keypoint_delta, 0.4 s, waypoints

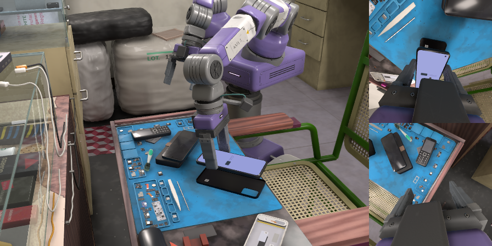R -26 471 1200, -29 87 -40, -81 0 59, 94. L 70 520 836, 16 98 -7, 45 0 89, 72. Camera 1239, -1 46 89, 100 3 0

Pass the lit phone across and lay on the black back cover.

R500500500504500498496500503 L499539501491501482509501517
